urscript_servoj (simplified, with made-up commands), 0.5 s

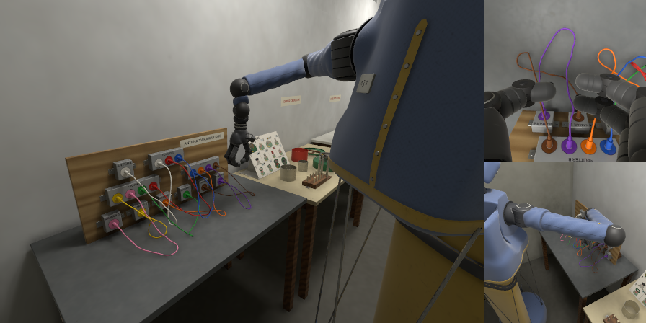R joints 80 103 -97 129 -75 -12 74, 369 -643 229, 4 -4 -100, 77 64 0, 22, tips 0 -23 159, 15 22 160, -15 21 160. Torso joints 882. Base. Camera 501 462 610, -12 -94 -31, -99 13 0
servoj([1.4032, 1.8002, -1.6921, 2.2500, -1.3070, -0.2043, 1.2976])
rq_move(218)
set_thumb([0.000, -0.023, 0.159])
set_index([0.015, 0.022, 0.160])
set_middle([-0.015, 0.021, 0.160])
set_torso([0.882])
set_base([0.000, 0.000, 0.0000])

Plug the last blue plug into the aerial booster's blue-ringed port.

servoj([1.4404, 1.5268, -1.5926, 2.1830, -1.4455, -0.1506, 1.5210])
set_middle([-0.015, 0.022, 0.161])
set_torso([0.883])
set_base([0.000, 0.000, 0.0002])
